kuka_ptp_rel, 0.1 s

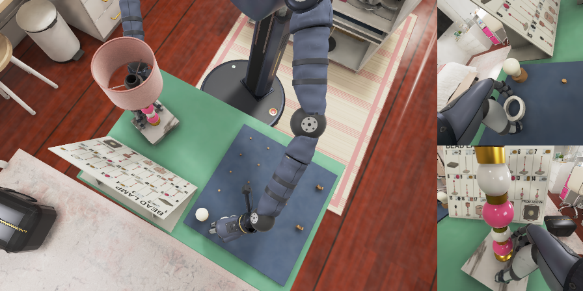R joints 55 23 -96 74 40 -16 77, 550 41 42, -14 57 -81, 97 23 0, 58, tips 16 -3 125, 15 97 125, 6 43 75, -10 41 66, -22 39 59. L joints 47 52 -70 31 131 -42 -74, 562 549 25, 0 -1 -100, -93 37 0, 65, tips 15 -7 125, 23 -86 126, 6 -87 125, -10 -40 66, -22 -39 60. Torso joints 742. Base. Camera 602 554 1081, -18 -24 -95, -80 60 0

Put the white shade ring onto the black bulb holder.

R: PTP_REL {A1 0.02, A2 -0.01, A3 -0.03, A4 -0.03, A5 0.05, A6 0.03, A7 -0.01}
R: GRIP(43.2)
R: SET_thumb({thumb_x -1.0, thumb_y -1.2, thumb_z -0.1})
L: PTP_REL {A1 0.02, A2 -0.04, A3 -0.01, A4 -0.07, A5 0.00, A6 -0.03, A7 -0.02}
L: GRIP(64.9)
